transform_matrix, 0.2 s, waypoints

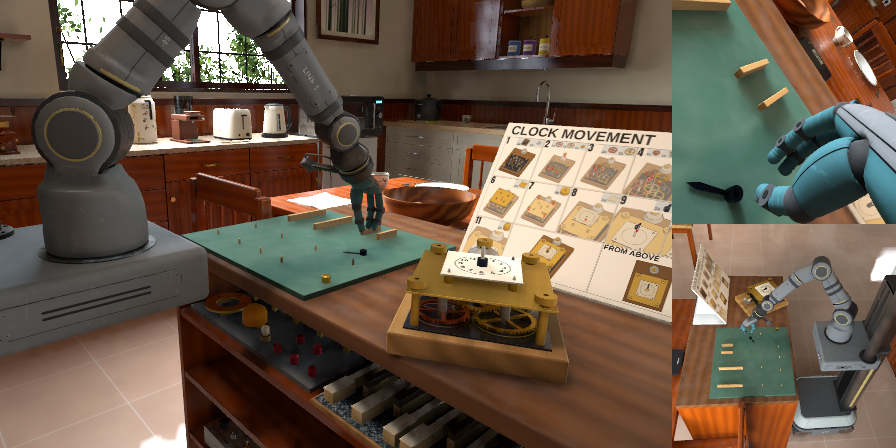R 534 -61 69, -2 -5 -100, 99 16 -3, 18, tips 13 25 104, 20 56 105, 5 56 105. Base. Camera -142 -713 323, 65 71 -26, 74 -67 1
matrix: -0.165 0.986 -0.022 0.534 0.985 0.163 -0.055 -0.061 -0.050 -0.031 -0.998 0.069; gripper: 0.018; thumb: 0.013 0.025 0.104; index: 0.020 0.056 0.105; middle: 0.005 0.056 0.105
base: 0.000 0.000 0.000

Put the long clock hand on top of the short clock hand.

matrix: -0.221 0.975 -0.006 0.529 0.975 0.221 -0.001 -0.061 0.000 -0.006 -1.000 0.058; gripper: 0.023; thumb: 0.013 0.021 0.105; index: 0.020 0.057 0.105; middle: 0.005 0.057 0.106
